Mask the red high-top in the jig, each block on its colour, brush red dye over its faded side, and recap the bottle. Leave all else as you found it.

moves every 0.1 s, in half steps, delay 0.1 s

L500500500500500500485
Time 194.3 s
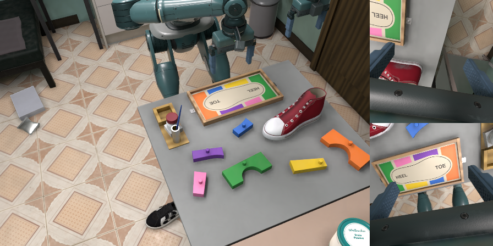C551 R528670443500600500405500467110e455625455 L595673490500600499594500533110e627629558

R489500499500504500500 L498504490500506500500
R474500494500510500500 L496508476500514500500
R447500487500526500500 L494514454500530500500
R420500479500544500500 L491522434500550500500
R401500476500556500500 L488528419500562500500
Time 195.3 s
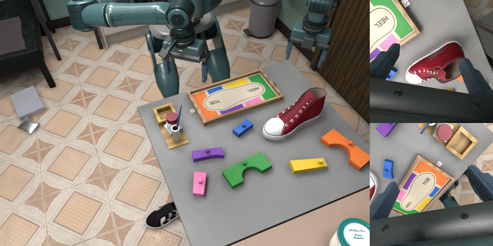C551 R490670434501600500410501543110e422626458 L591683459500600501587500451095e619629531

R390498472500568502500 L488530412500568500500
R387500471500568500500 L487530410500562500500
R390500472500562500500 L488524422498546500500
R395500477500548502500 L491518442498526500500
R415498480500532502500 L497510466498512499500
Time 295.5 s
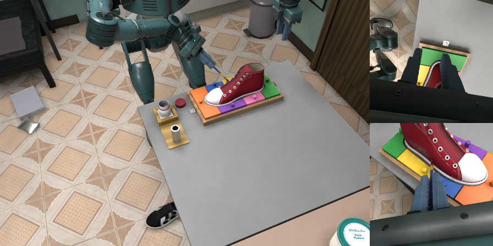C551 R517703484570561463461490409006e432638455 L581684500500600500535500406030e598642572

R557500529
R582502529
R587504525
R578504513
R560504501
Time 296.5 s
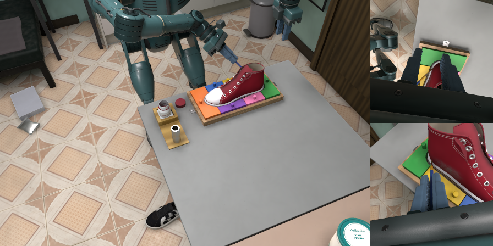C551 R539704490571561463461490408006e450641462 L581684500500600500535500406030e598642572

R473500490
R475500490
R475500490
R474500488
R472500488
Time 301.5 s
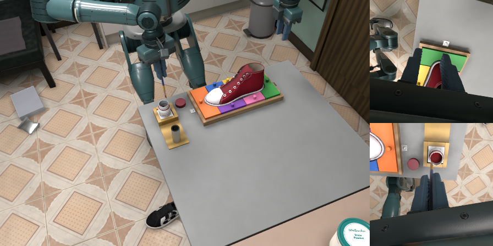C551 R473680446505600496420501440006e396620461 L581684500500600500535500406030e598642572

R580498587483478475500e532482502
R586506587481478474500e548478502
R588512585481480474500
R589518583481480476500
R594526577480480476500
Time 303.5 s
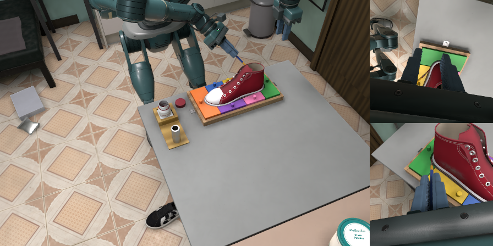C551 R540699493570561463461489409006e455628468 L581684500500600500535500406030e598642572

R491502482
R481500488500502500500
R472500488
R472500487
R472500487
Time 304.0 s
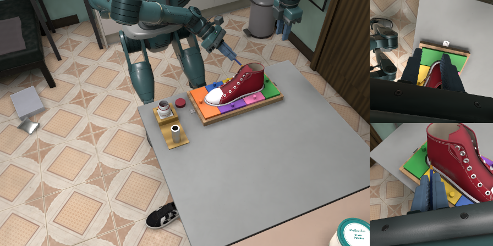C551 R537699490571561464462490408006e451628465 L581684500500600500535500406030e598642572

R471500485
R473500484
R473500484
R471500485e483490496
R471500485e485490498
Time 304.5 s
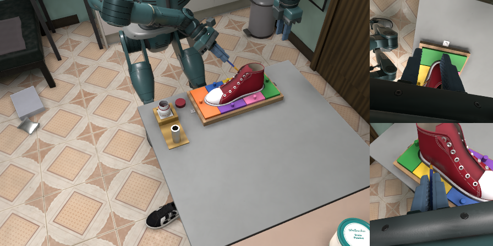C551 R530699488571561464462490408006e445627462 L581684500500600500535500406030e598642572

R474500486
R474500486
R472502487
R472502487
R474500486
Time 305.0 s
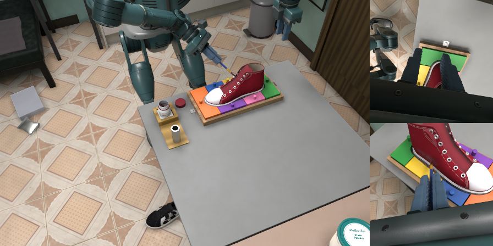C551 R523699485571561464462490408006e439625461 L581684500500600500535500406030e598642572

R475498492
R478498502
R494498516
R517498527
R553500528
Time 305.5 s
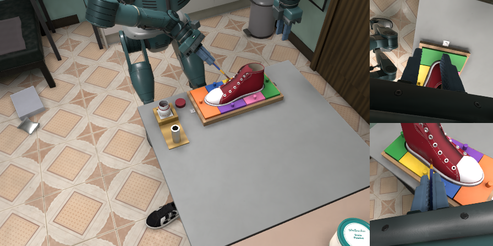C551 R517699484570561462460489409006e436625460 L581684500500600500535500406030e598642572

R581500527
R591502524
R585502518
R556500502
R523500486
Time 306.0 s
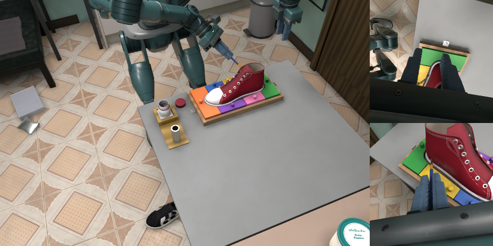C551 R537699492570561462460489409006e453628467 L581684500500600500535500406030e598642572

R496500483
R482500488
R474502488
R470502487
R469500485
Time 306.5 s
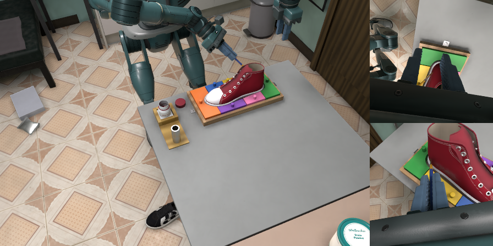C551 R537699490571561464462490408006e451628465 L581684500500600500535500406030e598642572

R471500485
R471500483e483488496
R471500483
R471500483
R471500485
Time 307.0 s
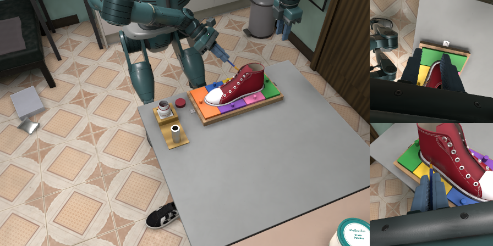C551 R531699488571561465462490408006e445626463 L581684500500600500535500406030e598642572

R471500485
R471500485
R469502485
R469502485
R471500485
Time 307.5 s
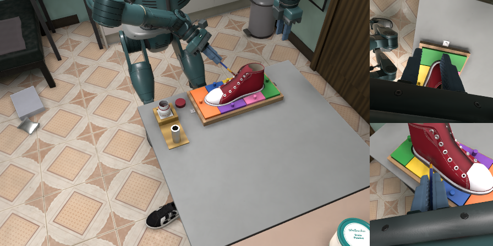C551 R523699486571561464462490408006e439626460 L581684500500600500535500406030e598642572

R474500488
R475498500
R475496515
R472490521
R468484519
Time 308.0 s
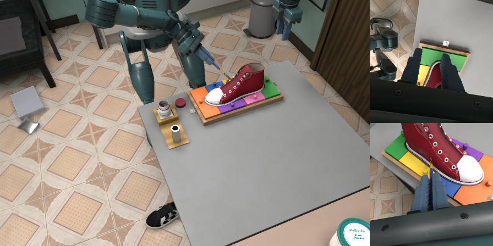C551 R516699485570561462460489409006e435625459 L581684500500600500535500406030e598642572

R478488510
hold
R500500500
hold
hold
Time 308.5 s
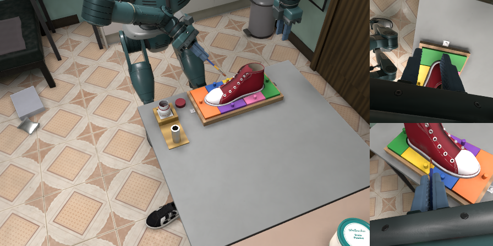C551 R511697488570561462460489409006e432623459 L581684500500600500535500406030e598642572

hold
R526502506500500502500
R554506511
R577508518501500504500
R589508519503500505500
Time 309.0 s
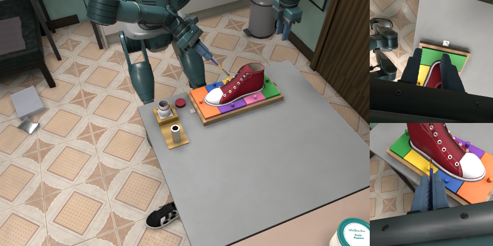C551 R515697488569561462460489409006e438624461 L581683500500600500535500406030e598642572

R596508519503500505500e572504531
R588508513503500503500e564506533
R560506499
R525502485
R497500482500498500500
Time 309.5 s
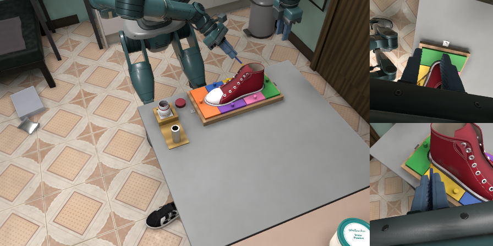C551 R538700492567565463460489409006e455626468 L581684500500600500535500406030e598642572

R482500488
R475500490
R473500490
R472500488
R472500488
